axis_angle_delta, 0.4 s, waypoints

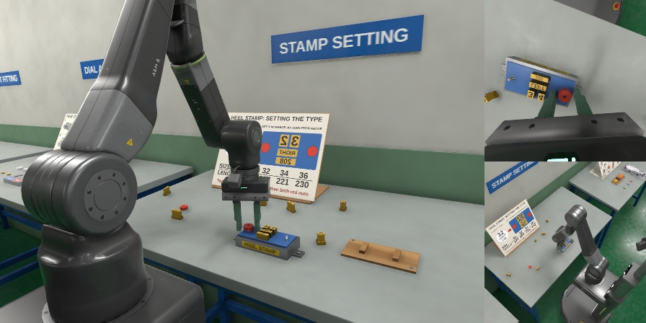R 430 -45 44, 0 0 -100, -39 92 0, 34. Base. Camera -179 -455 392, 80 55 -24, 55 -83 -5

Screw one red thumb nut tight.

position: 0.0 0.0 0.0; rotation: 0.00 0.00 1.00 34.7
base: 0.0 0.0 0.0
